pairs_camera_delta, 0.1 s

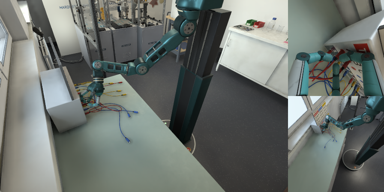R -351 47 960, -57 78 26, -75 -62 22, 20, tips 0 -19 136, 16 9 136, -16 9 136. Base. Camera 792, 2 -76 -64

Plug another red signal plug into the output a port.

position x=+1 y=-1 z=+1 grip=+1 thumb thumb_x=+0 thumb_y=+0 thumb_z=+0 index index_x=+0 index_y=+1 index_z=+0 middle middle_x=-1 middle_y=+0 middle_z=+0 | base forward=+0 left=+0 turn_left=+0.0
